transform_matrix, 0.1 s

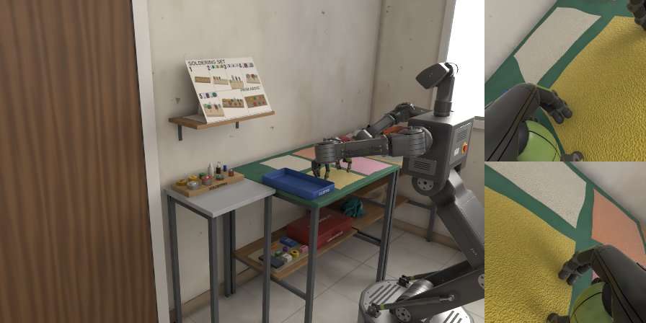R 512 -103 21, -1 0 -100, 98 -18 -1, 46, tips 15 16 124, 24 77 125, 6 77 125, -10 40 66, -22 39 60. L 515 99 25, 1 1 -100, -96 27 -1, 46, tips 15 -17 124, 24 -77 125, 7 -78 125, -10 -40 66, -21 -39 60. Base. Camera -538 1677 711, 68 -66 -31, -69 -72 0
right matrix: 0.176 0.984 -0.007 0.512 0.984 -0.176 -0.003 -0.103 -0.004 -0.006 -1.000 0.021; gripper: 0.046; thumb: 0.015 0.016 0.124; index: 0.024 0.077 0.125; middle: 0.006 0.077 0.125; ring: -0.010 0.040 0.066; little: -0.022 0.039 0.060
left matrix: -0.268 -0.963 0.015 0.515 -0.963 0.268 0.008 0.099 -0.012 -0.012 -1.000 0.025; gripper: 0.046; thumb: 0.015 -0.017 0.124; index: 0.024 -0.077 0.125; middle: 0.007 -0.078 0.125; ring: -0.010 -0.040 0.066; little: -0.021 -0.039 0.060
base: 0.000 0.000 0.000

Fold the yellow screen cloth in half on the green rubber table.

right matrix: 0.176 0.984 -0.007 0.512 0.984 -0.176 -0.003 -0.103 -0.004 -0.007 -1.000 0.014; index: 0.024 0.078 0.125; ring: -0.010 0.040 0.065; little: -0.021 0.039 0.060
left matrix: -0.268 -0.963 0.015 0.516 -0.963 0.268 0.008 0.099 -0.012 -0.012 -1.000 0.016; index: 0.024 -0.078 0.125; ring: -0.010 -0.040 0.065; little: -0.022 -0.039 0.060
